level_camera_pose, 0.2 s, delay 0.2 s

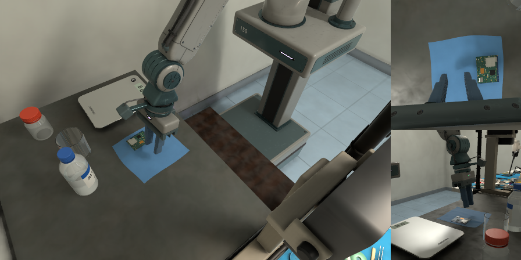R -101 541 394, -18 97 -15, -68 -1 73, 30. Camera 588, 2 77 64, 100 -2 0
R475635349482597485432499573030

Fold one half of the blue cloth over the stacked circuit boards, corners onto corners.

R484640339493600496432498573030
